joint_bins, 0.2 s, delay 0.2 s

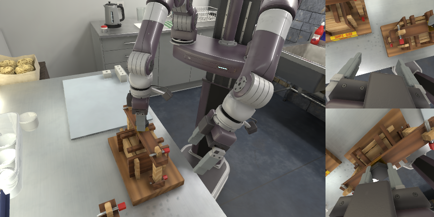R joints -17 52 12 70 0 45 73, 545 -44 206, 1 0 -100, -82 -57 0, 40. L joints 10 37 30 65 35 40 -88, 590 195 251, 25 -34 -91, -79 -61 0, 94. Torso joints 837. Base. Camera 964 335 673, -67 -46 -58, -59 81 4

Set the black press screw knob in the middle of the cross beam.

127 128 128 127 126 129 220 83 128 128 128 128 128 128 128 254 128 128 128 128
